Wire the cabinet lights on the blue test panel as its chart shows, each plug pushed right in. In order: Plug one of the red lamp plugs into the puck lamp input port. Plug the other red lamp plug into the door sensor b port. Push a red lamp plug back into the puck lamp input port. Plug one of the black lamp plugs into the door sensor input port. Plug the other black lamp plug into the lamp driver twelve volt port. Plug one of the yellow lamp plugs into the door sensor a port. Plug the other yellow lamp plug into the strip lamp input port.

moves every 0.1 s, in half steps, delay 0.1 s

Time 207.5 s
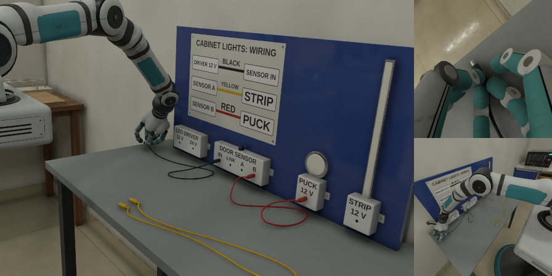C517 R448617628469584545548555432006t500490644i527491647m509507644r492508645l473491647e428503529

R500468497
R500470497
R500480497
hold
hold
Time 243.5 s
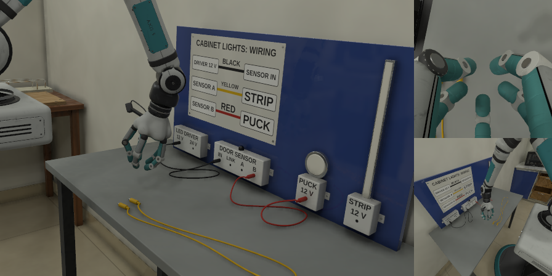C517 R457599519468594509595531504035t500474646i525492647m515521646r485521646l475492646e434452484

R499500480502524507500
R499500480502526507500
R499502480500526508500
R499504480500524508500
R499504480500524508500
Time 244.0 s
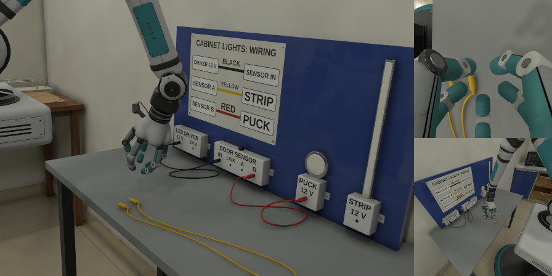C517 R457599514464592518591538482035t500474646i525492647m515521646r485521646l475492646e437452480

R499504480502524510500
R498504482502524510500
R498506482500524508500
R499510483499524510500
R499512483499524510500
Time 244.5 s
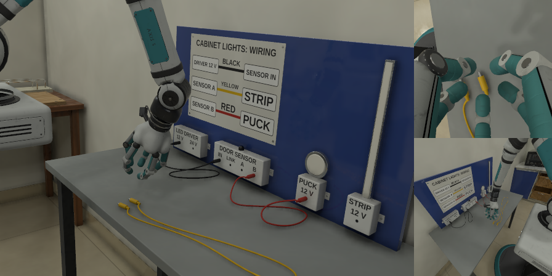C517 R457601510462588527581546463035t500474646i525492647m515521646r485521646l475492646e440454476

R498512485499524510500
R496514486501524511500
R498518487502524510500
R499526489502518507500
R498534490499510504500
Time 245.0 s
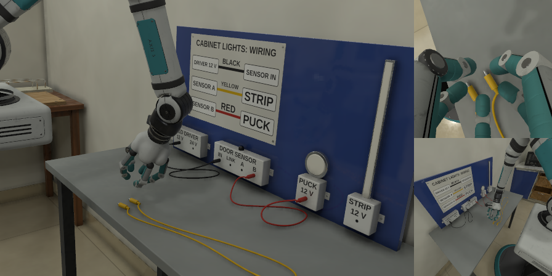C517 R457605507460585536565553446035t500474646i525492647m515521646r485521646l475492646e446457472

R500524494499504501500
hold
R499498499
hold
hold
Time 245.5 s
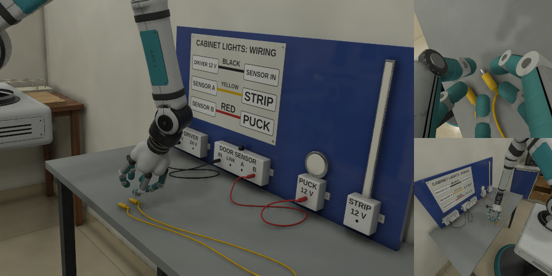C517 R457610506460584537561555443035t500474646i525492647m515521646r485521646l475492646e450461472

hold
hold
R499498501
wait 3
R494520492500488500500t500498500i502499500m501502500r499502500l499500500
R491540489500480500500
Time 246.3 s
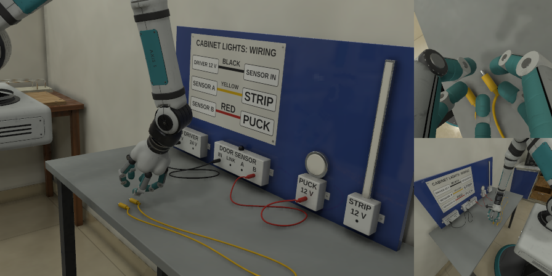C517 R457610506460584537561554443035t500474646i525492647m515521646r485521646l475492646e449461472

R494540492500486500500
R497526497
R499516499
R499510499
hold
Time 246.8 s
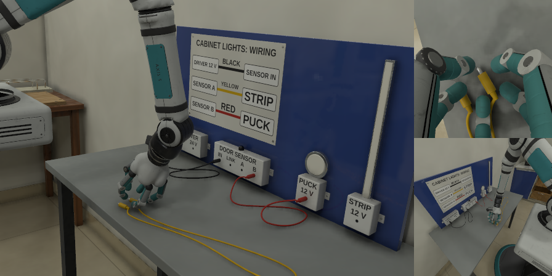C517 R456618505457584533567555449039t500473646i526491647m516523646r484523646l474492647e455468475

R499502499m500501501r500501501
Rm500502501
Rr500502501
Rt500501500i498501500m499501501r501501501l502500500
R499504499t500505500i495502500m497498501r503498501l505501500
R503506497t500508500i492503500m495495501r505495501l508503500
R503506497t500510500i490503500m494494501r506494501l510503500
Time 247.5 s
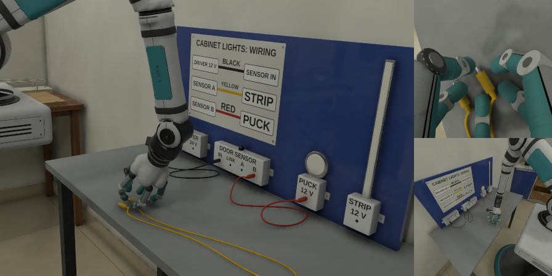C517 R456619504457584533567554449034t500474646i525492647m515519646r485519646l476492647e455469475

R503506497t500508501m495495501r505495501l508503500
R501506496t500508497i488504494m493492495r507492495l512504494
R500506497t500506497i490503495m494495496r506494496l509503495
R501506499t500505498m494496497r506495497l507502497
R503506497
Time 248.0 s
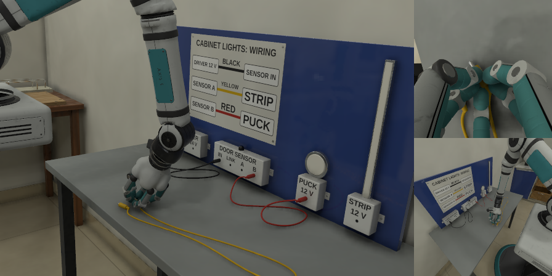C517 R457620504457584533567554449010t500487645i511496644m510509644r491509645l489496644e456470474

hold
Rt500503498i496503498
Rm494498498
hold
hold
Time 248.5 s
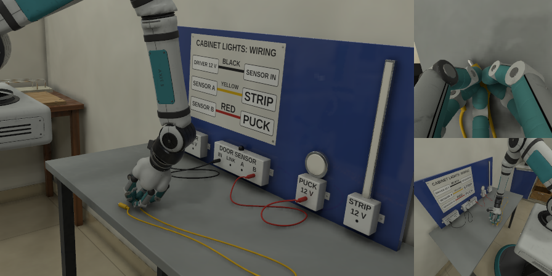C517 R457621504456584533567555449008t500487646i511495644m509507645r491507645l490495645e457471474

Ri508499500l492499500
hold
Ri509499501l492499500
Ri511498502r506499498l489498502
Ri509498502m495500498l490498502
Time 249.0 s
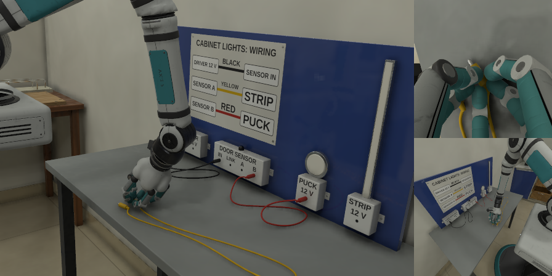C517 R457621503456584533567555449008t500486645i518493645m509506645r490506645l483493645e457471474

hold
hold
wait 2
R499500499
R499496499
R499492499
